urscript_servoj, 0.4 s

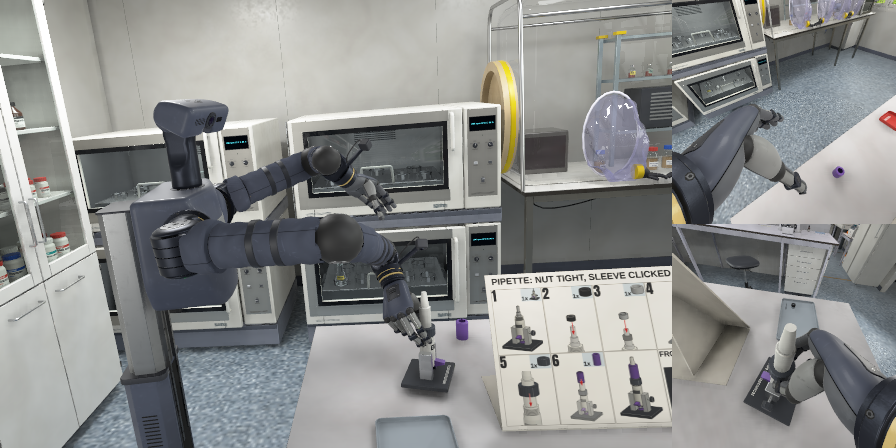R joints 95 23 -115 94 -111 106 12, 570 -214 1015, 47 -17 -87, -35 -94 0, 25, tips 13 25 124, 22 65 125, 6 66 125, -10 43 56, -22 42 51. L joints 105 23 -84 111 61 -115 153, 546 70 1244, 49 -22 -84, -42 -91 0, 96, tips 15 12 123, 21 -106 124, 4 -106 125, -13 -107 122, -28 -104 102. Torso joints 779. Base. Camera 326 -1211 1554, 6 97 -25, 99 -9 -8
servoj([1.6651, 0.4004, -2.0102, 1.6409, -1.9402, 1.8460, 0.2012]) # right
rq_move(188) # right
set_thumb([0.013, 0.025, 0.124]) # right
set_index([0.022, 0.065, 0.125]) # right
set_middle([0.006, 0.066, 0.125]) # right
set_ring([-0.010, 0.043, 0.056]) # right
set_little([-0.022, 0.042, 0.051]) # right
servoj([1.8334, 0.3932, -1.4664, 1.9294, 1.0682, -2.0147, 2.6686]) # left
rq_move(0) # left
set_thumb([0.015, 0.012, 0.123]) # left
set_index([0.021, -0.106, 0.124]) # left
set_middle([0.004, -0.106, 0.125]) # left
set_ring([-0.013, -0.107, 0.122]) # left
set_little([-0.028, -0.104, 0.102]) # left
set_torso([0.779])
set_base([0.000, 0.000, 0.0000])

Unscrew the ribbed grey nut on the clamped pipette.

servoj([1.6991, 0.2982, -2.0724, 1.4382, -1.6915, 1.8798, 0.3643]) # right
rq_move(227) # right
set_thumb([0.020, 0.061, 0.109]) # right
set_index([0.021, 0.047, 0.118]) # right
set_middle([0.006, 0.048, 0.118]) # right
set_ring([-0.010, 0.043, 0.055]) # right
set_little([-0.021, 0.041, 0.052]) # right
servoj([1.8344, 0.3956, -1.4640, 1.9361, 1.0711, -2.0179, 2.6720]) # left
set_base([0.000, 0.000, 0.0003])
